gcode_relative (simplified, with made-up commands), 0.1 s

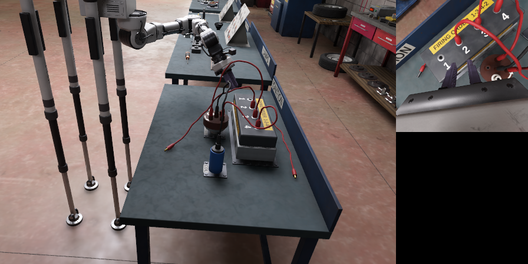R 720 -173 982, 54 -30 -79, -49 -87 0, 25. Base. Camera 567 -1422 1502, 1 85 -53, 100 3 6

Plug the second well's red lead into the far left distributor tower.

G91 G1 X-10.5 Y-1.0 Z-0.8 A0.8 B1.7 C3.6 S24.9
